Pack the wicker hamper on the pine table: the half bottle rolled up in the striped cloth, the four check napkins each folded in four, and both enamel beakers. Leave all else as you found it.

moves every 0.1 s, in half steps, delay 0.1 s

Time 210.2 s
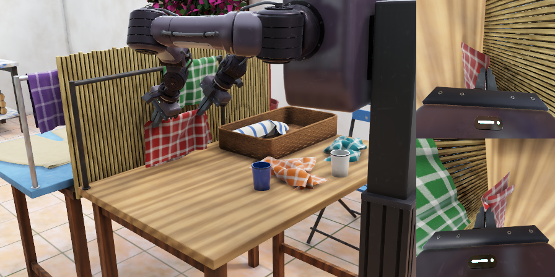C517 R485598656441576526554561442002e593511653 L449598623458579545447439558002e466515522

R500498498 L499500496
R497498497 L497500495
hold
R501498496
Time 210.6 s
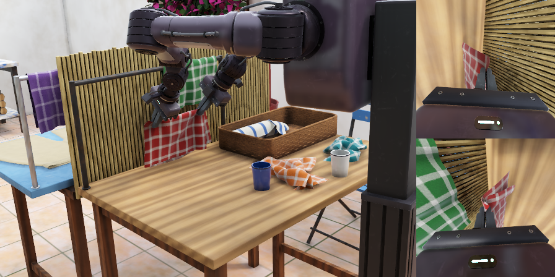C517 R484598656441576526553561442002e593511653 L449598622458579545447439558002e466515521

hold
hold
hold
hold
R503504495 L503504495
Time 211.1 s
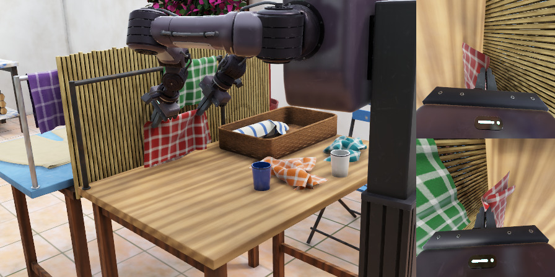C517 R484598656441576526554561442002e592511653 L448598622458579545447439558002e466515521

R505512495 L505512495
R508522492 L506522492
R510528489e489508499 L508526490502498500500
R513530486 L511528485
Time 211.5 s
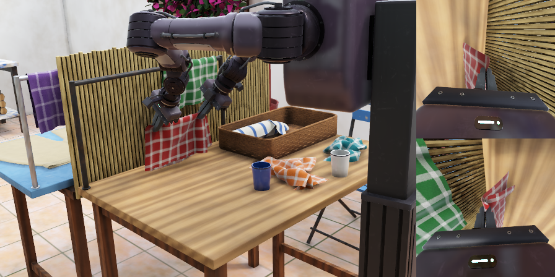C517 R485602655441576526554561442002e592513653 L449602621458579545447439558002e466517521

R515528486 L514528482
R518528483 L517526479
R520524480 L519526479
R521524478 L519526479
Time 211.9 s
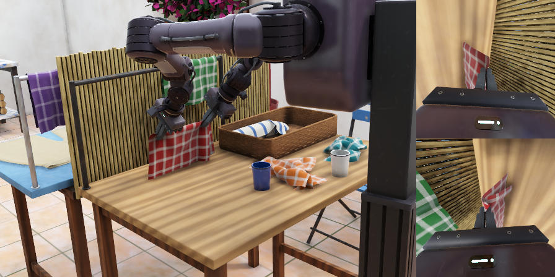C517 R489609651441576526553561442002e592515653 L453609618458579545446438557002e465520520

R521524476 L517524479
R519524479 L519524477
R519524479 L519524477
R521524478e509528502 L519524479e500506500
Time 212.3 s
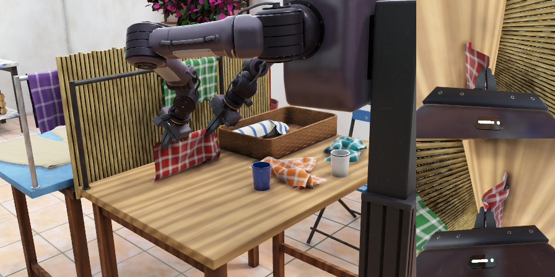C517 R493615647441576526554561442002e594518653 L457615613458579545446438557002e464523518

R520522480e511528501 L519524479
R520524480 L519522479
R519524479 L517524477
R521526478 L519526477
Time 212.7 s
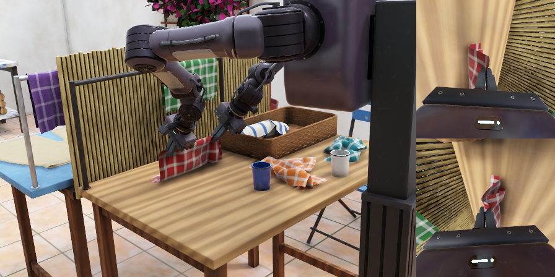C517 R497620643441576526554561442002e596523654 L461620609458579545446438557002e464524517

R519524479 L519524477
R519524479e504522499 L519524477
R521524478e508526498 L519524479
R522522480e508522498 L519524477
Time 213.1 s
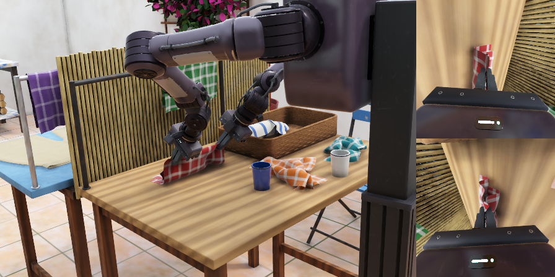C517 R501626638441576526554561442002e597527653 L465626604458579545446438557002e464528515

R519522479e501518498 L519522477
R519524479 L519524477
R521522476 L519524477
R521522476e505522497 L519522477
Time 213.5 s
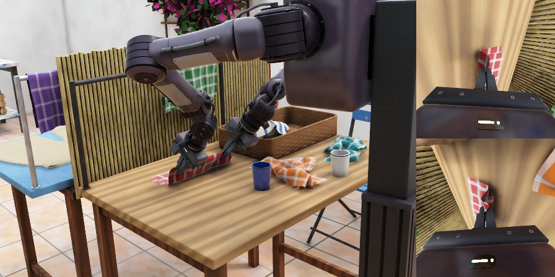C517 R505632634441576526554561442002e598531653 L469632600458579545446438557002e464530514

R523522476e513532495 L521520476
R521520478 L521522476
R520520480 L519520479
R514516484 L514516484
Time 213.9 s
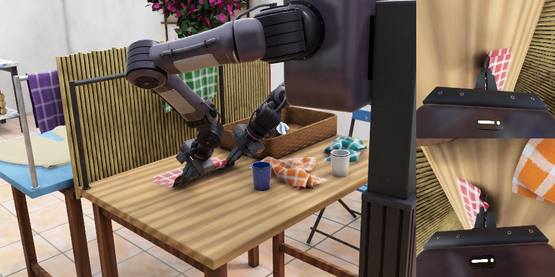C517 R510637629441576526553561442002e600536652 L473637595458579545446438557002e464533513

R512510489e505514497 L509510487
R507504494 L506504492
hold
hold
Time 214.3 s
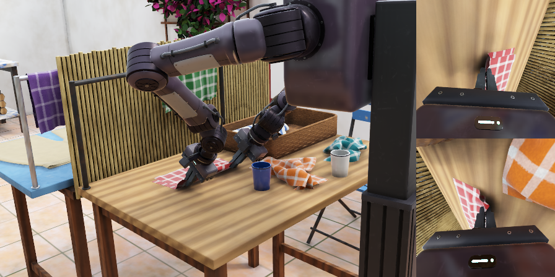C517 R512639627440576526553562442002e601538652 L475639593458579545446438557002e464534513

hold
R503498497500500500510 L501498498500500500510
R505498495500500500514 L503496495500500500514
R505496495 L503496495
R505494495500500500512 L505494495500500500518
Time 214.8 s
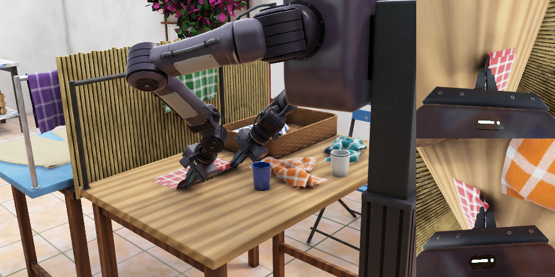C517 R512639627440576526553562442008e601538652 L476639593458579545446438558002e464534513

R506492490 L508492490
R511490485 L511492487
R516488481 L516490481e498492499
R518486481500500500504 L519488479500500500504
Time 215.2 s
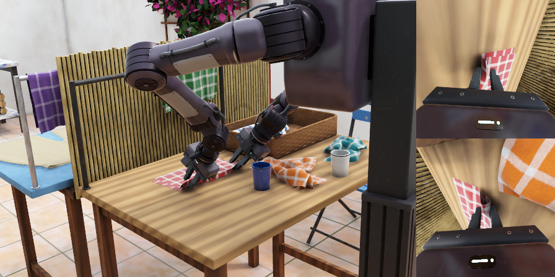C517 R514637625441576526553562442020e603538652 L477637591458579545446439558020e464534512

R517480479 L519480479
R517474479 L518474481
R509474485497500495500 L508472483498500499500
R500474494495502489508 L498474484495500495504
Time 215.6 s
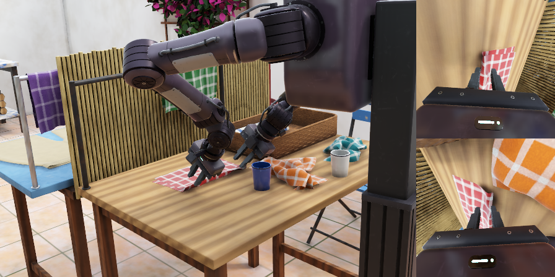C517 R517633621441576526553561442024e606537652 L481633587458579545446439558024e463532509

R497464497492504484500e488484503 L491468480492500492500
R495454497488504478505e470476504 L490458476489500490500
R494454500492500475500e460476504 L487456472489500490500
R494460500494494477504e459478500 L484460469489500490503
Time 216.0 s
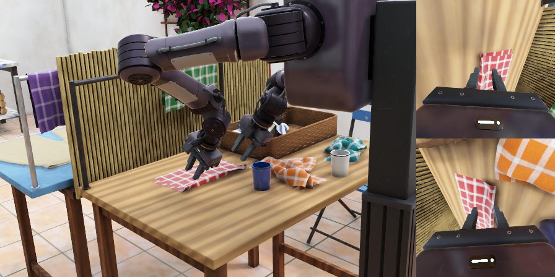C517 R517626620450584521559551437037e604533653 L480626583463584540443445561028e461528503

R490470501497486480500 L482468470492500492500
R488482503501480481504 L480476470492500494500
R486488503502474485500 L480480472495500495500
R484490502503472487504 L480482472495500495503
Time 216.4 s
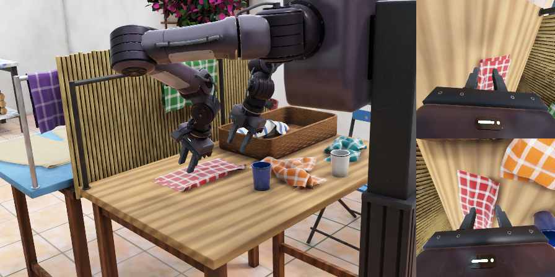C517 R515619620462591515572539443045e597529653 L475619576468588534440453565031e460522496

R485492504505472486500 L480484470495500495500
R485490504505472486504 L478482471495500495500
R485490504503472487500 L480482470495500495500
R485490504503472487504 L480482470495500495500
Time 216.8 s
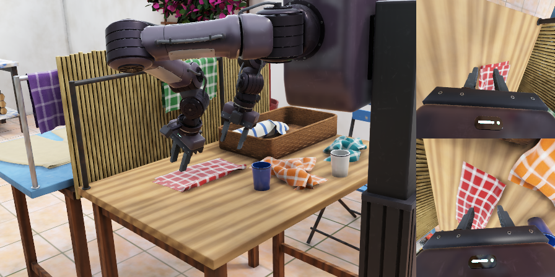C517 R511617621469595510586532461053e591526652 L470615570472591531438458567034e460519487

R486490503505472486500 L480482470493500496500e504484476
R487490505505472486504 L478482471493500496503e503484479
R487490505505472486500 L478482471495500495500e504486474
R487490505503472487504 L480482472494500493504
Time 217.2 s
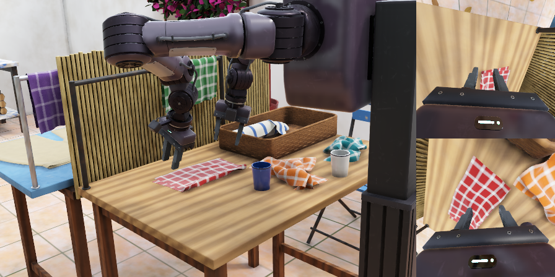C517 R507615623478597507596523482061e584523651 L465611564475593526437464569034e461516480

R485490506503472487500 L480482472494500493500
R487492505505472486503 L480482472495500495505
R487490505505472486500 L480482470495500495500
R489490507503474489500 L480482472495500495500
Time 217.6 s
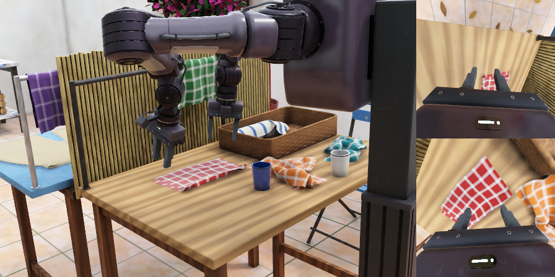C517 R503614624487599506599513505068e576520648 L460608557480595523436470570039e462514473

R491492506502480491500e469484483 L486484479495500497500e502500493
R495494503502486493500e473488484 L492488484e501496498
R498496500501492496500 L496492491
R500498502500496500503
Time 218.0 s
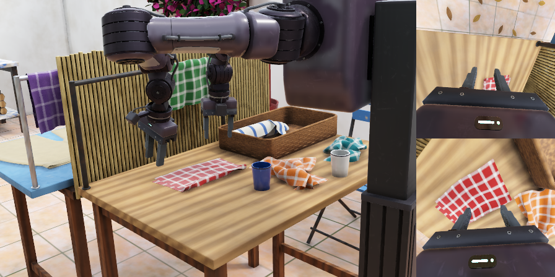C517 R501612625494600506598505521068e570517645 L457605552482596519435474571039e464513469

hold
hold
hold
hold
